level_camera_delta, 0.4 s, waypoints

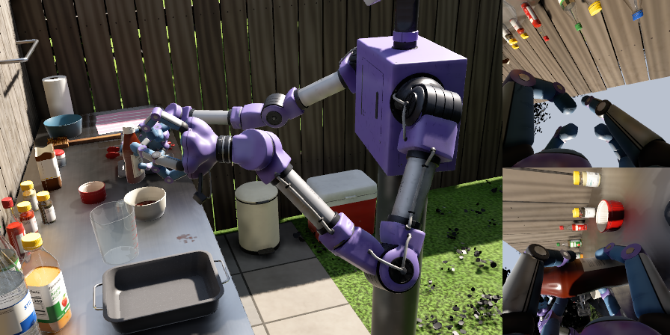R -457 687 1667, -48 24 -84, 70 69 -20, 61, tips 0 -39 176, 40 -4 176, -4 41 177, -44 5 178. L -276 416 1069, -99 -5 10, -11 31 -94, 15, tips 0 0 179, 34 0 132, 0 -34 132, -34 0 132. Camera 810, -2 41 91, 100 6 0

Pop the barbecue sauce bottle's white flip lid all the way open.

R504449427499506500485t499518493i477514490m508471487r531484486 L468513574512510470499t500499500i500500500m500500501r500500500
